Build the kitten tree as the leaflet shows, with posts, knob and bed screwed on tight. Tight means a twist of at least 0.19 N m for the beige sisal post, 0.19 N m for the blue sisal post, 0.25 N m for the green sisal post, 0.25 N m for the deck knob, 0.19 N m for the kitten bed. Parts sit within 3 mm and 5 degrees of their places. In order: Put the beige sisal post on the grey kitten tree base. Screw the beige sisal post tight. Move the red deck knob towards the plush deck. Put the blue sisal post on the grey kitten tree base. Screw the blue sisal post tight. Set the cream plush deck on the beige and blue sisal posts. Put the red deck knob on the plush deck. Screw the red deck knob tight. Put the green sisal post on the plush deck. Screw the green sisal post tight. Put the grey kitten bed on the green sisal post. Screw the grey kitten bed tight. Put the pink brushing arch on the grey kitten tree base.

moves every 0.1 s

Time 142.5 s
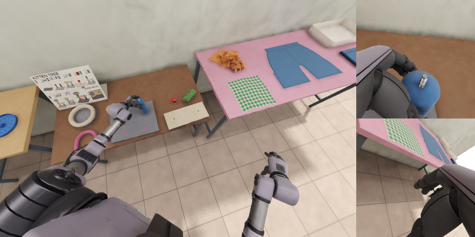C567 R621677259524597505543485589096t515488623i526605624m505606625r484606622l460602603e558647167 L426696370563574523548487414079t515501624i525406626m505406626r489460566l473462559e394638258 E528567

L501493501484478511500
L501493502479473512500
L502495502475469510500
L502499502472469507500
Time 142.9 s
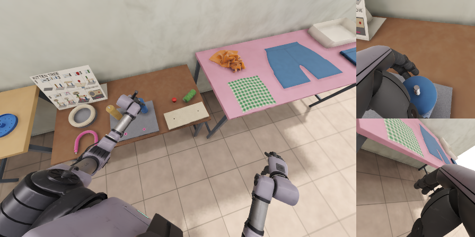C567 R621677259525597505543485589096t515488623i526605624m505606625r484606622l460602603e558647167 L425694370542589520579476444079t515501624i525406626m505406626r489460566l473462559e407642265 E528567

L501501501473468503500
L501501500476467500500
L501502498483464499500
L502502497492462499500
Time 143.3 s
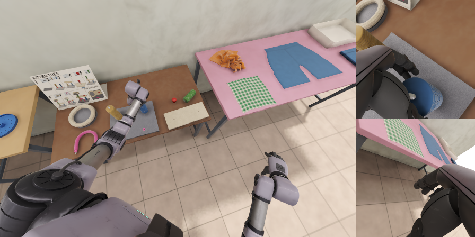C567 R621677259525597505543485589096t515488623i526605624m505606625r484606622l460602603e558647167 L425694370534593509594466498079t515501624i525406626m505406626r489460566l473462559e423637282 E528567

L502501496497461499500
L502501497498461500500
L502500499499465500500
L502500499499470500500
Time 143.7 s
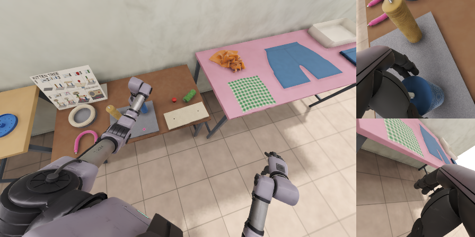C567 R621677259524597505543485589096t515488623i526605624m505606625r484606622l460602603e558647167 L425695370526594524580465549079t515501624i525406626m505406626r489460566l473462559e429634289 E528567

L501500498499479500500
hold
hold
hold
hold
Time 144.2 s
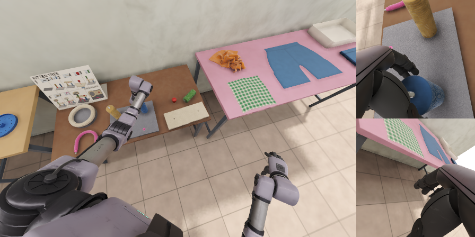C567 R621677259524597505543485589096t515488623i526605624m505606625r484606622l460602603e558647167 L426695369521594528569466563079t515501624i525406626m505406626r489460566l473462559e431632291 E528567

Lt500497500i500502500m500502500
Lt500494500i500504500m500505500
Lt500494500i500504500
L500500500500501500500t500494500i500505500m500505500
Lt500494500i500505500m500505500
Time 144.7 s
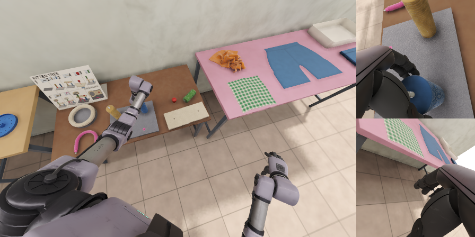C567 R621677259524597505543485589096t515488623i526605624m505606625r484606622l460602603e558647167 L426695369521594528570466563066t515493624i524412625m505412626r489460566l473462559e431632291 E528567

L499500500500501500500t500495500i500505500m500505500
L500500500500501500500t500495500i500505500m500505500
L500500500500501500500t500499500i500505500m500505500
L500500500500501500500i500505500m500500499
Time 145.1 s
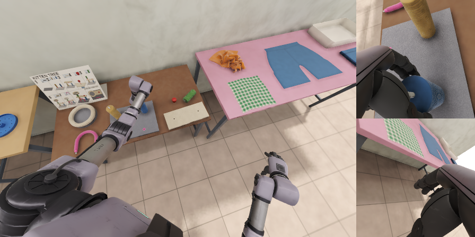C567 R621677259524597505543485589096t515488623i526605624m505606625r484606622l460602603e558647167 L425695369521594527571466562059t515491624i524417626m505416626r489460566l473462559e431632291 E528567

L500500500500502500500t500493500i500503500m500503499
L500500501500503500500t501484499i500505500m500507499r500500497l500500498
L500500500500505500500t501478497i499509499m500510498
L500500500501510500500r500500497l500500497
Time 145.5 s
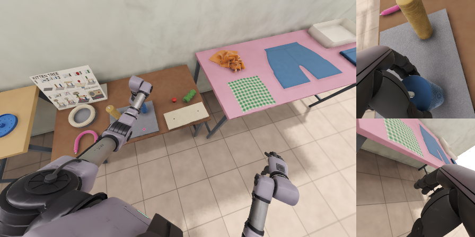C567 R621677259524597505543485589096t515488623i526605624m505606625r484606622l460602603e558647167 L425695369523594526575466557055t515488624i524418625m505417625r489460563l473462557e431633290 E528567

L499500501501517500500t501480497i499511499m500512498r500500497
L498500501500529500500l500500498
L498500502500540499500r500500497l500500498
L498500503501549499500
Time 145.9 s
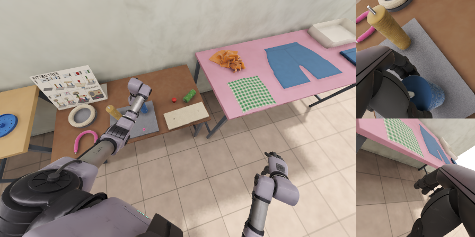C567 R621677259524597505543485589096t515488623i526605624m505606625r484606622l460602603e558647167 L425695370532594512593466516055t516488624i524418625m505417625r489460560l473462555e428635287 E528567

L499500503501555499500t500480497r500499497l500499498
L499500504501558499500
L500500504500559499500
L501500503500559499500r500499498l500499498
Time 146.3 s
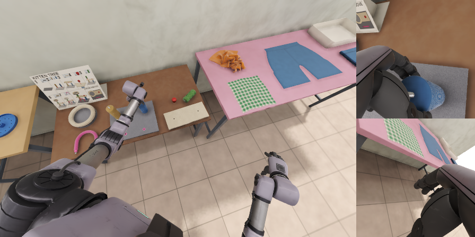C567 R621677259524597505543485589096t515488623i526605624m505606625r484606622l460602603e558647167 L426695370530594483573466441055t515488624i524418625m505417625r488459557l473461553e420637281 E528567

L502500503500558499500
L502500503500558499500
L502500502500558498500
L503500502500559498500
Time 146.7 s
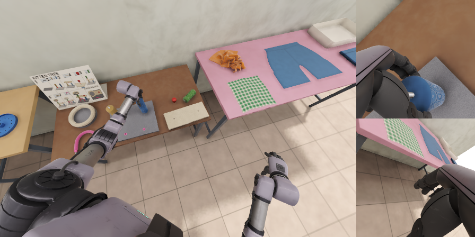C567 R621677259524597505543485589096t515488623i526605624m505606625r484606622l460602603e558647167 L426695370510594467513466407055t515488624i524419625m505418625r488458556l472461551e414635282 E528567

L503500501499559499500
L503499500499558500500
L502499499499559499500
L502499499499559499500
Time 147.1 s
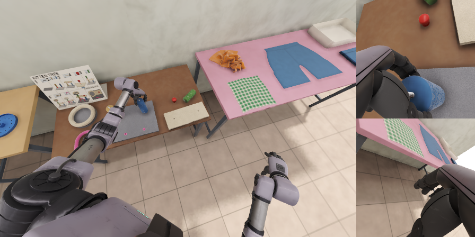C567 R621677259524597505543485589096t515488623i526605624m505606625r484606622l460602603e558647167 L426695370479594473429466438055t515488624i524419625m505418625r488458556l472461551e414631289 E528567

L502499499499558500500
L501499498499558501500
L501499498499558501500
L500499497499559501500
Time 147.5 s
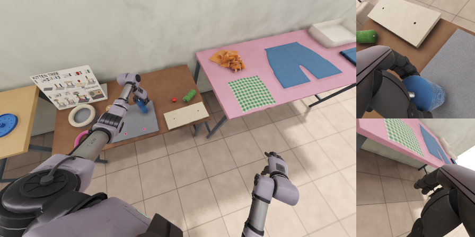C567 R621677259524597505543485589096t515488623i526605624m505606625r484606622l460602603e558647167 L426695369466594499407466514055t516488624i524418625m505418625r488458556l472461551e423624298 E528567

L499499497499559501500t498479497m500510498r500499500l500499499
L499499498499558501500
L499499498499556501500
L499499499500548502500
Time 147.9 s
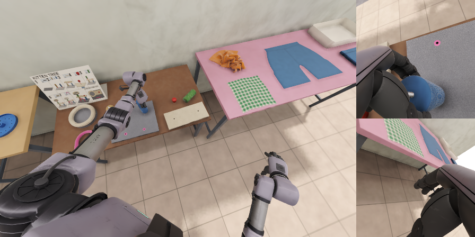C567 R621677259524597505543485589096t515488623i526605624m505606625r484606622l460602603e558647167 L426695369477594525448467579055t514488624i524418625m505417625r488457556l472460550e431620303 E528567

L500499499500534502500
L501499500500518501500
L501499500500507501500
hold
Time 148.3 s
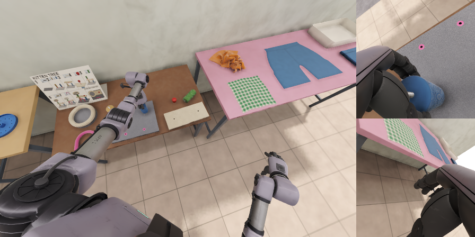C567 R621677259524597505543485589096t515488623i526605624m505606625r484606622l460602603e558647167 L426695369483594529469467589055t514488624i524418625m505417625r488457556l472460550e433621302 E528567

Lt501480498m500511499
Lt501485498i500507499m500508499
L502499501501499500500t500495500i500502500m500503500
Lt500500499i500499500m500500499
L501500501501497501500t500501500m500499500
L501500501501495501500i500499500
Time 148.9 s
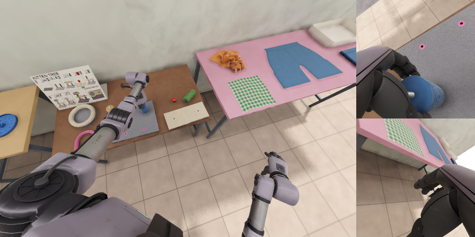C567 R621677259524597505543485589096t515488623i526605624m505606625r484606622l460602603e558647167 L426695369481594529466466588059t514490624i524417625m505415625r488457556l472460550e433621302 E528567

L501499501501491500500m500499500
L501499501500484500500t500502500i500497500m500497500
L501500501500472500500t500507500i501494500m500494500r500501503l500501503
L502500502500460500500t501507500m500496500r500503506l501502505
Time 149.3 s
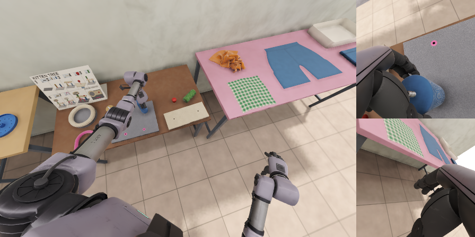C567 R621677259524597505543485589096t515488623i526605624m505606625r484606622l460602603e558647167 L426695369473594522441466573068t514494624i524412625m505411625r488458557l472461552e432620303 E528567

L501500502500450500500t501504500i500498500r500503507l501502506
L501500503501444500500t501500500r500501506l500501505
L500501504501442500500r500500504l500501504
L500501503500441499500r500500503
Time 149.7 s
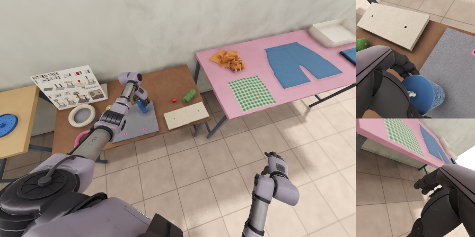C567 R621677259524597505543485589096t515488623i526605624m505606625r484606622l460602603e558647167 L426695370465593495407465505070t515496624i524411625m505410625r489460565l473463559e425623300 E528567

L499500504500440499500
L498500503501442500500
L497501502501441500500
L497501502501442499500
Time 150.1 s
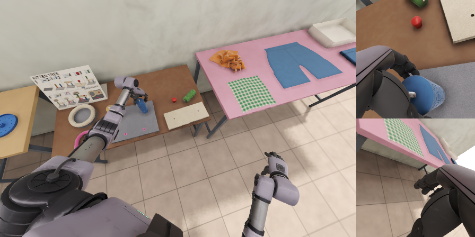C567 R621677259524597505543485589096t515488623i526605624m505606625r484606622l460602603e558647167 L426695370481593470436465432070t515496624i524411625m505410625r489460566l473463559e416629291 E528567

L497500502501441500500
L496500501500441500500
L497501499500441500500
L497501499501442500500
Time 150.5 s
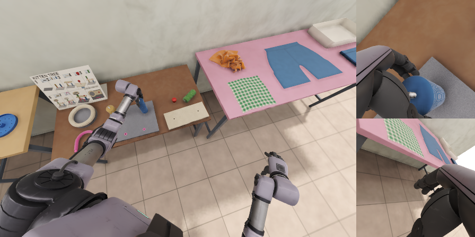C567 R621677259524597505543485589096t515488623i526605624m505606625r484606622l460602603e558647167 L426695370511594467512465407070t515496624i524411625m505410625r489460566l473463559e413635283 E528567

L497501498501442500500
L497501498500441500500
L498500497500441500500
L499500497499441500500
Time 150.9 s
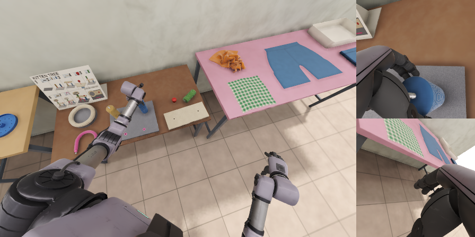C567 R621677259524597505543485589096t515488623i526605624m505606625r484606622l460602603e558647167 L425695370533594488579466449070t515496624i524411625m505410625r489460566l473463559e417638280 E528567

L500500496499440500500
L500500496499441501500
L501500496499440501500
L502500497499442500500
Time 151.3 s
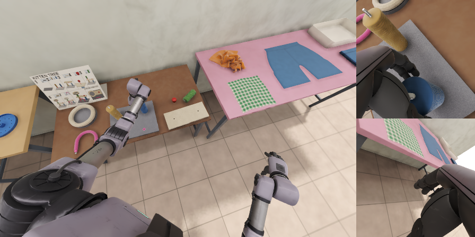C567 R621677259524597505543485589096t515488623i526605624m505606625r484606622l460602603e558647167 L425695370531593518589465528070t515496624i524411625m505410625r489460566l473463559e426636285 E528567

L503500497499453500500
L502500498499465501500
L501500499499481501500
hold
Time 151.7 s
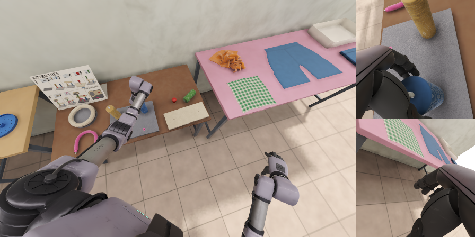C567 R621677259524597505543485589096t515488623i526605624m505606625r484606622l460602603e558647167 L425695370520594528569466563070t515496624i524411625m505410625r489460566l473463559e431632291 E528567

hold
hold
hold
L500500499
L500501499
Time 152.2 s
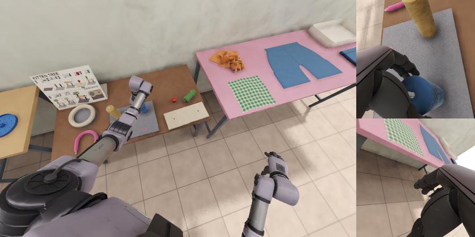C567 R621677259524597505543485589096t515488623i526605624m505606625r484606622l460602603e558647167 L425695369520594528570466563070t515496624i524411625m505410625r489460566l473463559e431632291 E528567

L500501499
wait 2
Lt500496500i500501500m500502500
Lt500493500i500505500m500505500
L500500500500501500500m500505500
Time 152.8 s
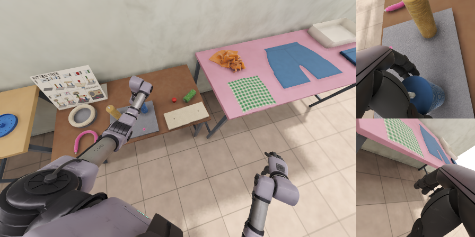C567 R621677259524597505543485589096t515488623i526605624m505606625r484606622l460602603e558647167 L425695369520594528570466563065t515493624i524413625m505413625r489460566l473463559e431632291 E528567

Lt500494500i500505500m500505500
L500500500500501500500t500500501i500505500m500505500
L500500500500501500500i500505500m500505500
L500500500500503500500t500499500i500500499m500500501
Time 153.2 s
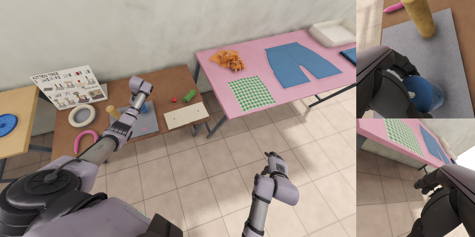C567 R621677259524597505543485589096t515488623i526605624m505606625r484606622l460602603e558647167 L425695369521594527571466562059t515492625i524418625m505418625r489460566l473463559e431632291 E528567

L500500500500505500500t501489500i500502500m500502500r500500499
L500500501500510500500t501481498i500506500m500506499r500500497l500500498
L499500501500518500500t501478497i499510500m500510498
L498500501500529499500t500480497r500500497l500500497
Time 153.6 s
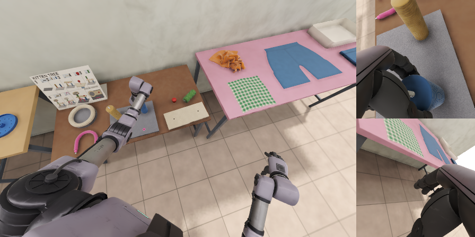C567 R621677259524597505543485589096t515488623i526605624m505606625r484606622l460602603e558647167 L426695369525594523580467550055t516488624i524418625m505417626r489460563l473463558e430634289 E528567

L498500502501540499500t500480497i499511499m500512497r500500497
L498500503501549499500l500500498
L498500503501556499500r500500497l500500498
L499500503500558499500
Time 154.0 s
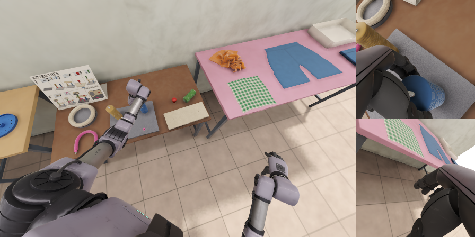C567 R621677259524597505543485589096t515488623i526605624m505606625r484606622l460602603e558647167 L426695370534594502593466487055t515488624i524418625m505418625r489460560l473463555e424637283 E528567

L500500503500558499500m500511498r500499497l500499498
L501500503500558499500
L502500503500559498500
L502500503500558498500r500499499l500499498
